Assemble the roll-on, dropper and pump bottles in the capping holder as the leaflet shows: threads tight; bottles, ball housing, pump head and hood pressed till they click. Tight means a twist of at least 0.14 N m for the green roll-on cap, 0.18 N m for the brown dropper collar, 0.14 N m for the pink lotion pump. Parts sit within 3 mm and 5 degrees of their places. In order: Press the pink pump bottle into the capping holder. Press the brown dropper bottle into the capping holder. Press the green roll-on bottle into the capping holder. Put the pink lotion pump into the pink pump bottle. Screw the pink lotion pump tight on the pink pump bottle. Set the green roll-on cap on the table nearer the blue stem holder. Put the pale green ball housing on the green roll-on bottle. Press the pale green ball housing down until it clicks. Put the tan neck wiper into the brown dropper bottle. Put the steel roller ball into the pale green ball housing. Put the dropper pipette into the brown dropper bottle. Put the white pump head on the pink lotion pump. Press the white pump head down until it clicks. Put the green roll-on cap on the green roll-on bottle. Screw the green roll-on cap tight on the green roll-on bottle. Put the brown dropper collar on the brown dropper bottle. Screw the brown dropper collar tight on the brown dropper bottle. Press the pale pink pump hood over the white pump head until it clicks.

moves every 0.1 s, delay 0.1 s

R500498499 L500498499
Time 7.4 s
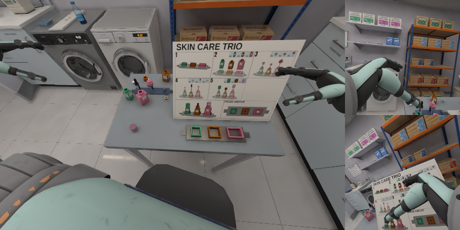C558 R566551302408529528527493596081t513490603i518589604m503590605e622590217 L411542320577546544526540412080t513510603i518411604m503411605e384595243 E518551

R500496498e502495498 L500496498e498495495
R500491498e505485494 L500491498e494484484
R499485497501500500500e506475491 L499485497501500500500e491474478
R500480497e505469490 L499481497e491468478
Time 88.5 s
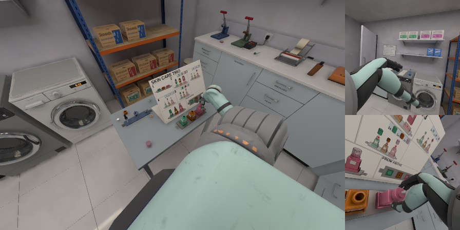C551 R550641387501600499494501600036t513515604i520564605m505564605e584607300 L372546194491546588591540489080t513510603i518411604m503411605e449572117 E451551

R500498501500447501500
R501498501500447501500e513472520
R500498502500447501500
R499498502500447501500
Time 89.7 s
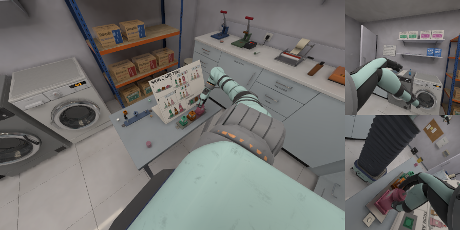C551 R551641387499600500435499424035t513516604i520563605m505563605e576583336 L372546194490546588591540489080t513510603i518411604m503411605e449572116 E451551

R499498499500484499500t500504500i500496500m500495500
Rt500503500i500496500m500501500
R500499500500499499500t500499500i500496500
Rt500501500i499500500m500499500
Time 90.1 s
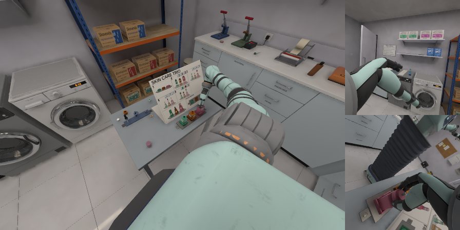C551 R551640387499600500452500413029t513519604i520559605m505561605e571582340 L372546194491546588591540489080t513510603i518411604m503411605e450572116 E451551

Rt500508498i499497499m500493498
R500499500500503500500t501511498i499495499
R500499500500514500500t500510498
R500499500500528500500t501511498i499494499
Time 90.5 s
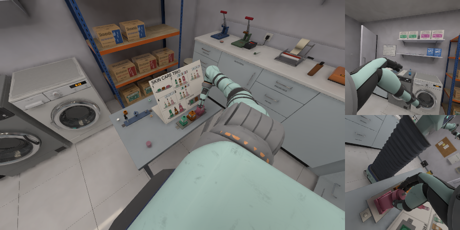C551 R551641387500600500448500415027t513520604i520558605m505560605e571582340 L372546194491546588591540489080t513510603i518411604m503411605e450572116 E451551

R500499499500540500500t501513497m500493498
R500499499500548500500t501514497i499493498m500492498e531511469
R500499500500551500500t501516496i499492498m500491498
R501499500500552500500t502518495i499491498m500490497
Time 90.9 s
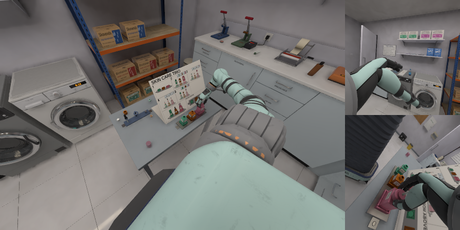C551 R551641387501600500408500462026t512520604i520558605m505560605e581585331 L372546194491546588591540489080t513510603i518411604m503411605e449572116 E451551

R500499499501552500500
R500500500501552500500
R501500500501553501500e520505463
R501499499500553500500e515505467
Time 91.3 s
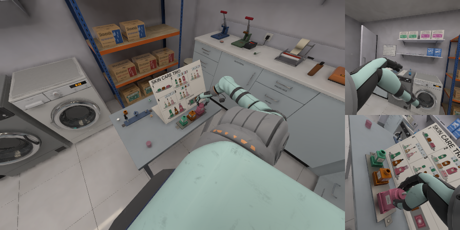C551 R551641387501600500408501539025t513521604i521559605m506560605e594588315 L372546194491546588591540489080t513510603i518411604m503411605e450572117 E451551

R501500499500552500500
R500500499501552500500e497517479
R500499499501552500500
R501500500500552500500e472537490
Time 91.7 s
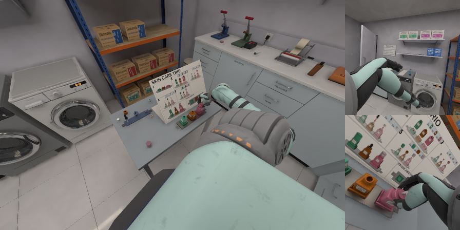C551 R551641387500600499462501593025t513522604i521559606m506560605e597592303 L372546194491546588591540489080t513510603i518411604m503411605e450572116 E451551

R501499500500553500500
R501499499500553499500
R501499500500553499500i498489497m499489496
R501499500500553499500
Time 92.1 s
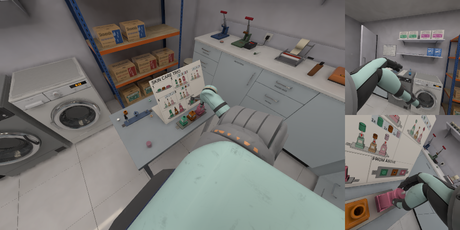C551 R551641387499600500539500592025t515521604i521559606m506559605e582608301 L372546194491546588591540489080t513510603i518411604m503411605e450572116 E451551

R501499500499552499500
R500499499499551499500t498518494m500492497
R500499499499544499500
R500499498499534499500t499514496i499493498m500495498
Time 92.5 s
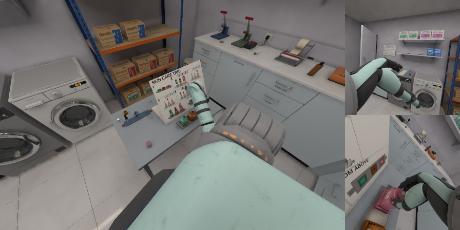C551 R551641387499600500592501538025t515520604i521558605m505558605e550620308 L372546194491546588591540489080t513510603i518411604m503411605e450572116 E451551

R500498498500519499500t500505499i500498499m500498499
R500498498500506499500t501499500i500501500m499500500
Rt501498500m499500500
Rt500497500i499501500m500501500
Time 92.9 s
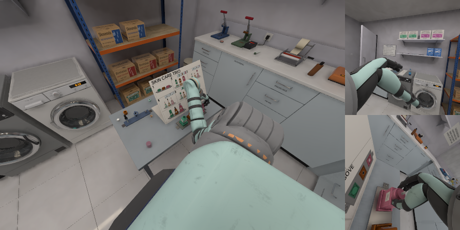C551 R550641386500600500599500514028t515519604i521560605m505559605e536619312 L372546194491546588591540489080t513510603i518411604m503411605e450572116 E451551

Rt500497500i499502500m500502500
Rt500496500i499503500m500504500
Rt500497500i500503500m500503500
Ri500502500
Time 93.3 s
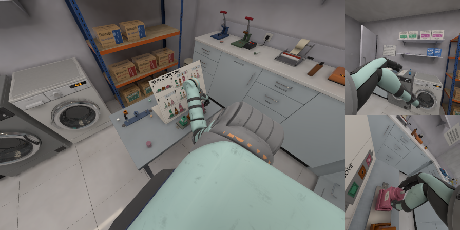C551 R550641387500600500599500515034t515516604i520563605m505562605e536619313 L372546194491546588591540489080t513510603i518411604m503411605e450572117 E451551

Rt499499500
R501499501500498500500t498500500m500501500e507501500
R501499501500486500500e523503493
R501499501500472500500t498500500m501501500
R502499500500460501500i499500500
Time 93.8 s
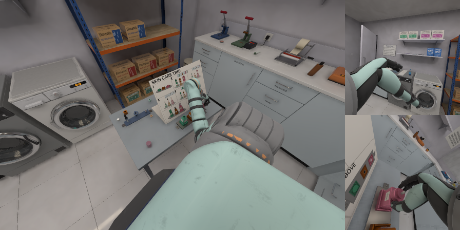C551 R551641387500600500598500519037t514514604i521564605m505563605e540620311 L372546194491546588591540489080t513510603i518411604m503411605e450572116 E451551

R502499500500451501500e575489480
R501499499500448501500
R500499499500447501500
R499499500500446501500
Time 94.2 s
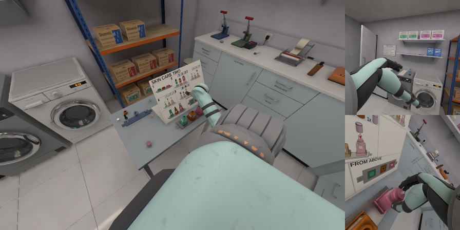C551 R551641387501600500561500579037t513514604i520564605m506564605e569615304 L372546194491546588591540489080t513510603i518411604m503411605e449572117 E451551

R499499500499446501500
R500498501500446501500
R500498501500446501500
R500499501500446501500
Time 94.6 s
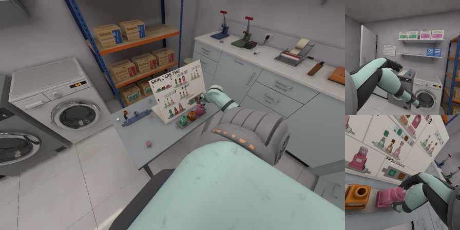C551 R551641386501600499485501599037t513514604i520565605m506564605e593598302 L372546194491546588591540489080t513510603i518411604m503411605e449572117 E451551

R500499502500447501500e510470520
R500497502500448501500
R499497502500447501500i501498500m500499500e486499527
R498498502500447501500
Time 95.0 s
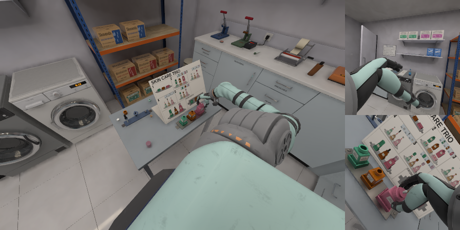C551 R551641387502600500418502558038t513514604i520565605m506565605e598585310 L372546194490546588591540489080t513510603i518411604m503411605e449572116 E451551

R498498501500447501500
R498498500500447500500
R498498501499447500500i499500500
R499498501499447499500
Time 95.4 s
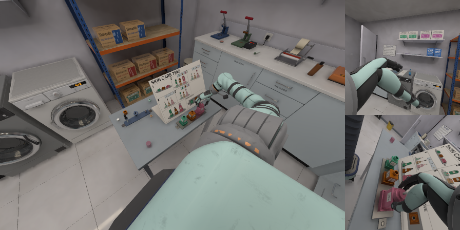C551 R551641387500600501402500481037t513514604i521563605m506564605e588584325 L372546194490546588591540489080t513510603i518411604m503411605e449572116 E451551

R499497501500449499500t500502500i499497500m500497500
R499497501500458499500t500505500i500495500m500495500
R499498500500470499500i500495500
R499499499500484499500t500504500i500495500m500495500
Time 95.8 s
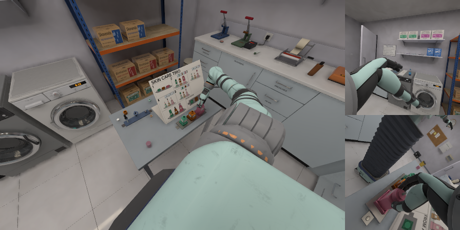C551 R551641387499600500440500420033t513516604i520561605m506562605e574582339 L372546194490546588591540489080t513510603i518411604m503411605e450572116 E451551

R500499499t500504500i500500499m500501500
Rt500503500i500497500m500499500
Rt500511498i500494499m500496499
Rt501518495i499490498m500491497
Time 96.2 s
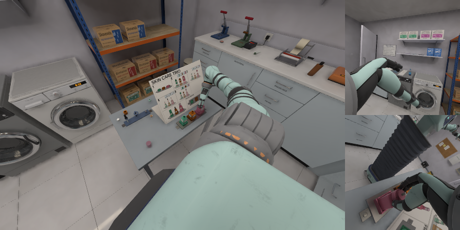C551 R551641387500600500452500413029t513518604i520560605m505560605e571581341 L372546194491546588591540489080t513510603i518411604m503411605e450572116 E451551

Rt502519494i499489497m499490496
R500499500500507500500t502520494i498488497m499489496
R500499500500520500500
R500498499500533500500m500489497
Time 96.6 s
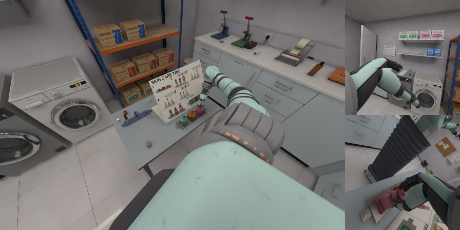C551 R551641387500600500450500413026t512520604i520558605m505559605e572581340 L372546194491546588591540489080t513510603i518411604m503411605e449572116 E451551

R500499499500543500500
R500499500500548500500
R501499500500548500500e532507465
R501499500500548500500
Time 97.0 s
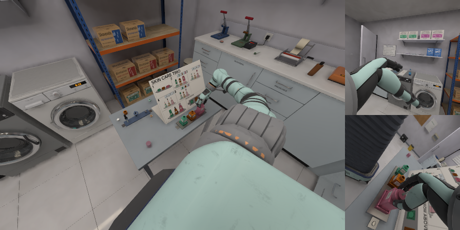C551 R551641387500600500409500459025t512520604i520558605m505559605e583583331 L372546194491546588591540489080t513510603i518411604m503411605e449572116 E451551

R501499500501549500500
R501499500501549500500
R501499500501549500500e521498468
R502499500500549500500
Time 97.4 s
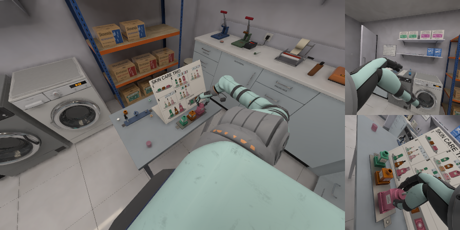C551 R551641387501600500405501531025t512521604i520558606m505559605e596584316 L372546194491546588591540489080t513510603i518411604m503411605e450572116 E451551

R501500499500549501500e511499479
R501500499501548500500
R501499499501548500500e491527483
R501499499500549500500
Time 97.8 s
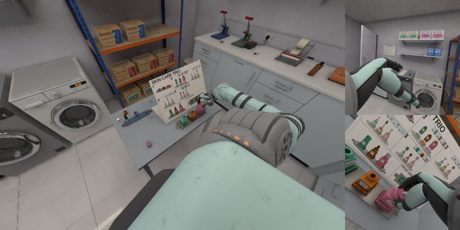C551 R551641387500600499450501586025t513521604i520559606m505559606e600585306 L372546194491546588591540489080t513510603i518411604m503411605e450572116 E451551

R501499499500550500500
R501499499500550499500
R501499499500549499500
R501499499500549499500
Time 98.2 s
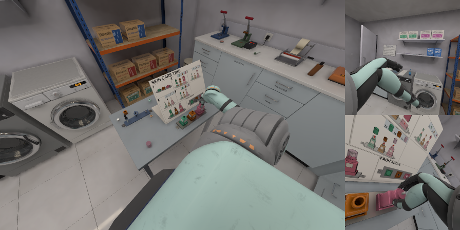C551 R551641387499600500521501598025t514521604i520559606m505559606e589601303 L372546194491546588591540489080t513510603i518411604m503411605e450572116 E451551

R501499499499549499500
R501499499499547499500
R501499499499543499500
R501498499499538499500t506520495
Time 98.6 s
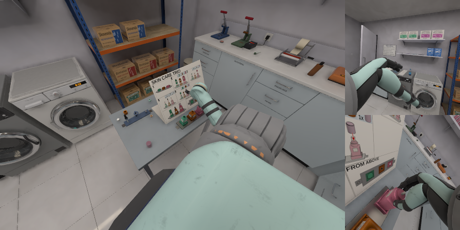C551 R551641387499600500580501560025t510520604i521558606m505558605e564616307 L372546194491546588591540489080t513510603i518411604m503411605e450572116 E451551

R500499499499532499500
R500499498500522499500t509520495
R500498498500510499500
Rt511520494
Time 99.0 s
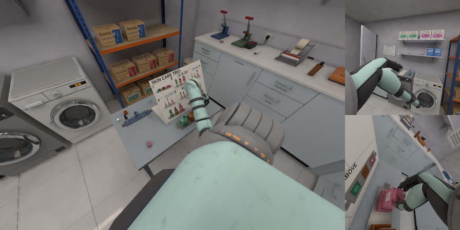C551 R551641387499600500598501517024t507521604i521557605m505558605e542619312 L372546194491546588591540489080t513510603i518411604m503411605e450572116 E451551

hold
Rt513520494
Rt507510498i498494498m500495498
Rt499500500i500499500m500499500
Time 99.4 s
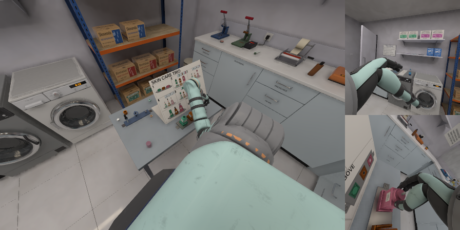C551 R550641387500600500599500516024t508521604i521557606m505558605e541619313 L372546194491546588591540489080t513510603i518411604m503411605e450572116 E451551

Rt499499500i500501500m500501500
R500499499500501500500t500499500i500501500m500502500
Rt500498500i500502500m500503500
Rt500497500i500502500m500503500
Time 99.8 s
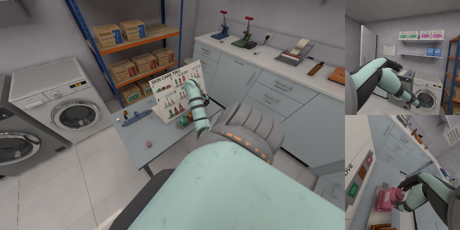C551 R551641387500600500599500515028t507519604i522560606m506559605e541619313 L372546194491546588591540489080t513510603i518411604m503411605e450572117 E451551

Rt502495500i499506500m500505500
Rt504496500i499504500
Rt505498501
Ri499500500
R500499501500493500500t502500500
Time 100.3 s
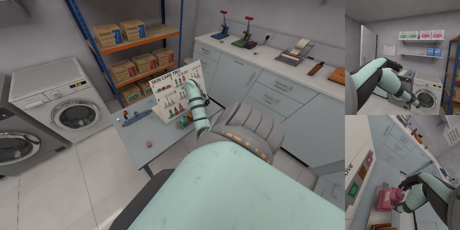C551 R551641387500600500599500515038t510514604i521564606m506564605e541619313 L372546194491546588591540489080t513510603i518411604m503411605e450572116 E451551

R500498501500479500500e533500491
R501498500500467500500
R502499500500460500500t501500500
R501499499500461500500t501505500i500494500m500495500e564482488
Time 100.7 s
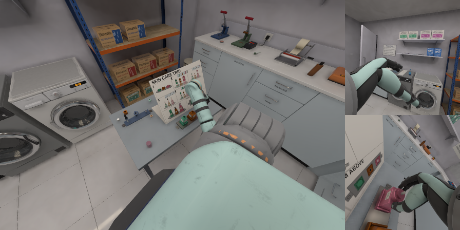C551 R551641387500600500591500542037t512514604i520564606m506564605e554619310 L372546194491546588591540489080t513510603i518411604m503411605e450572116 E451551

R500499499499467501500
R500499499499477501500i500493500m500495500
R499499500500489501500t500504500i500498499m500495500
Rt500504500m500495500
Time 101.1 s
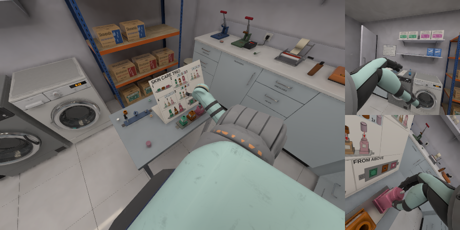C551 R551641387501600500562500579030t513518604i520561606m506560605e574611306 L372545194490546588591540489080t513510603i518411604m503411605e449572117 E451551

Rt500499500m500495500
Rt500504499i499494499m500498499
Rt501515496i499489498m500493497
Rt503525492i498484496m499489495
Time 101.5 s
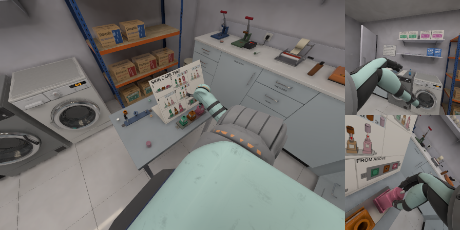C551 R551641387500600500559500580027t512519604i520561605m506558606e576611305 L372546194491546588591540489080t513510603i518411604m503411605e449572116 E451551

R498499500500505500500t503526491i498483496m499487495
R498498501500513500500
R498498501500518500500
R498498501500520500500t506525491
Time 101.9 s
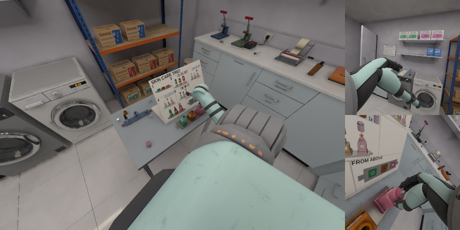C551 R551641387500600500569500573023t509522604i520559606m505556605e572613306 L372545194490546588591540489080t513510603i518411604m503411605e449572116 E451551

R498498500500521500500t508525491m500488495
R499499500500521499500e468508508
R499499500500521499500t513524491
R499498500500521500500
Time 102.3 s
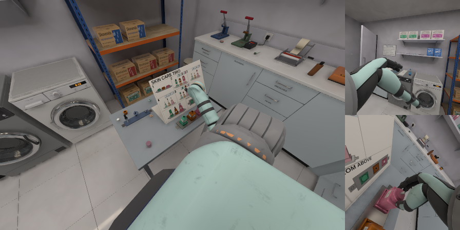C551 R551641387500600500587500549022t506522603i521557605m505556605e559617308 L372546194490546588591540489080t513510603i518411604m503411605e449572116 E451551

R499498500500517500500
Rt515524491
hold
R499498501499502500500t518524491i496485495
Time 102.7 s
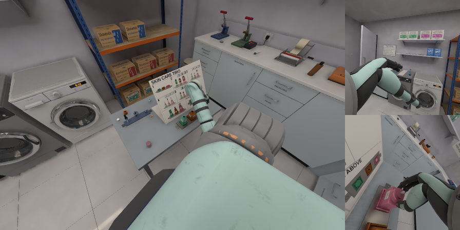C551 R551642387500600500594500533020t504523603i522558606m506555605e550619310 L372546194490546588591540489080t513510603i518411604m503411605e450572116 E451551

hold
hold
Rt510513497i498492498m499494498
R498498502t499500500i501500500m500501500
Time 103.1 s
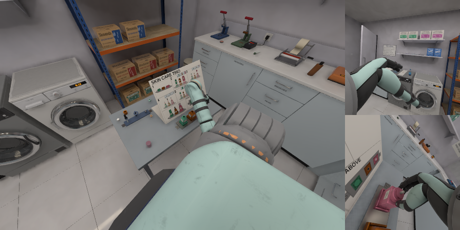C551 R551642387500600500595500533020t506523603i520558605m505554604e549619311 L372546194490546588591540489080t513510603i518411604m503411605e449572117 E451551

Rt498499500i501501500m500502501
Rt499498500i501501500m500503500
Rt500498500i500501500m500503500
Rt501497500i500502500m500503500
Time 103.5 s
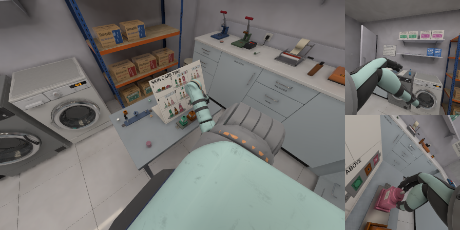C551 R551641387500600499595500532025t504521603i522560606m505557605e549619311 L372546194491546588591540489080t513510603i518411604m503411605e449572116 E451551

Rt504490500i499508499m501509500
Rt506491501i499508499m501511500
Rt507494501i499505500m500507500
Ri499500500m500502500
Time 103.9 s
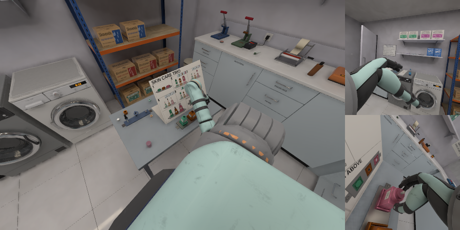C551 R551641387500600500595500532041t508513604i521567605m506566605e548619311 L372546194491546588591540489080t513510603i518411604m503411605e450572117 E451551

R500494500
R500484500t502500500
R500476501e492499506
R500471500e490498508
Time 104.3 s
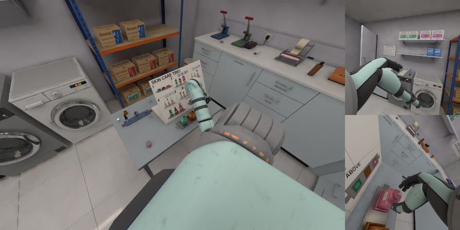C551 R551637387500600500595500532041t512512604i520566605m506567605e547619311 L372546194491546588591540489080t513510603i518411604m503411605e450572117 E451551

R500475500e489498507
R500488500e494499503
Re498500501
hold
